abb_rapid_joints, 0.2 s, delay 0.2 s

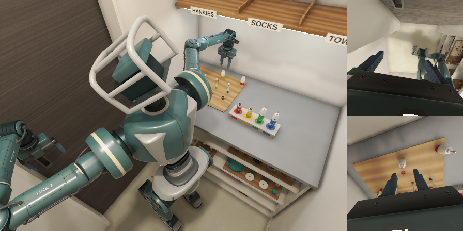R joints 93 42 98 59 -97 -82 -17, 234 -746 134, 0 0 -100, -99 -11 0, 44. L joints 24 103 -14 123 -74 92 -151, 311 402 251, 0 0 -100, 0 -100 0, 110. Torso joints 397. Base. Camera -374 241 943, 51 -40 -76, -69 -72 -9
T_ROB_R: MoveAbsJ [92.8,41.8,98.4,59.3,-97.0,-82.4,-16.6], vmax, fine, tool0;
T_ROB_R: g_MoveTo 43.7;
T_ROB_L: MoveAbsJ [24.2,103.4,-13.8,123.3,-73.8,92.2,-150.7], vmax, fine, tool0;
T_ROB_L: g_MoveTo 110.0;
Set_torso [397.0];
Set_base [0.0,0.0,0.0];

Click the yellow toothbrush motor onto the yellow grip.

T_ROB_R: MoveAbsJ [90.6,43.5,100.5,54.6,-96.0,-81.6,-13.7], vmax, fine, tool0;
Set_base [-0.2,0.1,0.0];
